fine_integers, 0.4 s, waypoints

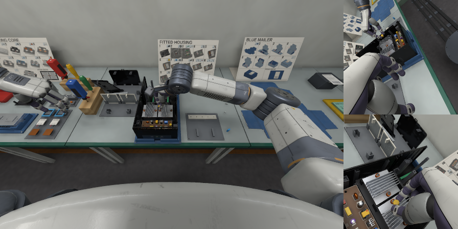R 489 57 181, -11 9 -99, 84 54 -4, 0, tips 16 36 125, 16 59 126, 7 44 68, -10 42 60, -22 40 54. L 389 430 278, 0 0 -100, -9 100 0, 54, tips 15 -12 124, 24 -81 126, 6 -82 126, -10 -40 66, -21 -39 59. Base. Head 0 54. Camera 123 0 614, 58 0 -81, 0 -100 0
48911,5712,18107,-14500,-26322,-392,4,1613,3643,12501,1564,5875,12572,664,4418,6752,-994,4153,6008,-2157,4013,5449,38923,42984,27816,-1376,31339,-3,5439,1490,-1211,12421,2366,-8139,12556,599,-8160,12555,-962,-3994,6595,-2110,-3948,5915,0,0,0,13,9489

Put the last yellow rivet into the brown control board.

44957,11579,18044,-17809,-21257,-2731,7,1677,4248,12345,1656,5191,12389,660,4418,6762,-1003,4175,6005,-2066,3944,5396,38919,42966,27824,-1378,31336,-5,5461,1466,-1214,12420,2344,-8210,12551,596,-8143,12551,-969,-3999,6554,-2087,-3950,5919,0,24,-2,7,9477
